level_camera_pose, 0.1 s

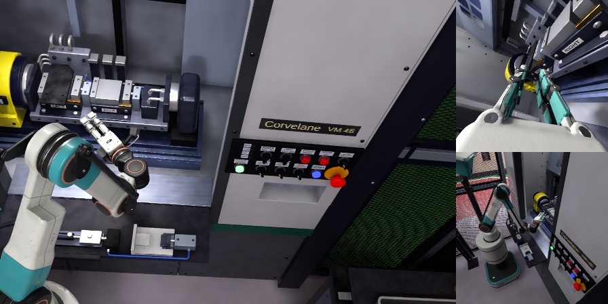R -278 1215 935, -65 10 76, 26 96 9, 28. Camera 1424, 11 81 58, 99 -13 0
R431804484435510576526596509028

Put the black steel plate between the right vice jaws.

R421806491432505573512599505028
